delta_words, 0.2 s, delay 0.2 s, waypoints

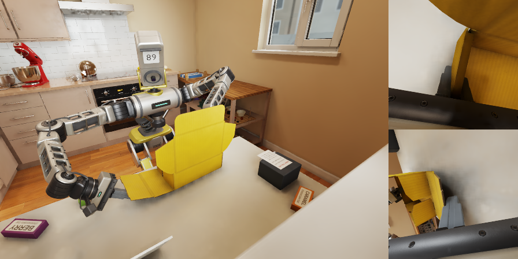R -254 491 456, 67 64 38, -48 76 -44, 0. L 73 507 689, 15 95 -29, -82 -4 -57, 9. Base. Camera 1309, -2 45 89, 100 3 0

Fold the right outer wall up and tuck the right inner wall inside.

R right 34 up 53 away 26 tipnear 3 tipright 1 open 1 L left 1 down 2 near 1 tipaway 1 tipright 3 close 9 B500500500
